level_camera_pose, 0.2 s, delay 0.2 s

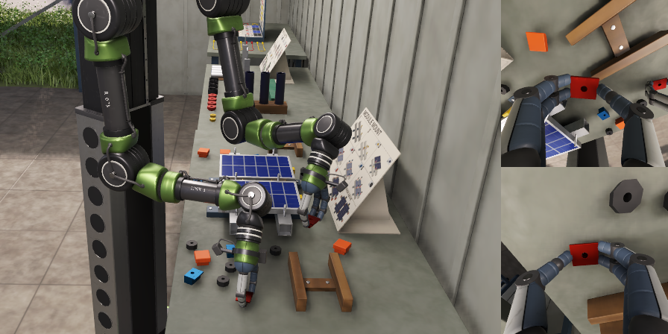R 24 825 1084, 0 100 0, 20 0 98, 35, tips 0 -26 145, 12 26 146, -12 26 146. L 191 702 1256, 0 100 0, -57 0 -82, 35, tips 0 25 144, 12 -26 146, -12 -26 146. Base. Camera 845, 2 41 91, 100 -5 0
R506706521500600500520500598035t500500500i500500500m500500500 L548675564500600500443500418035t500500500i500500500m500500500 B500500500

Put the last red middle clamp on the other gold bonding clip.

R506696521500600500520500598020t500515495i500487497m500487497 L548675564500600500443500418020t500485495i500513497m500513497
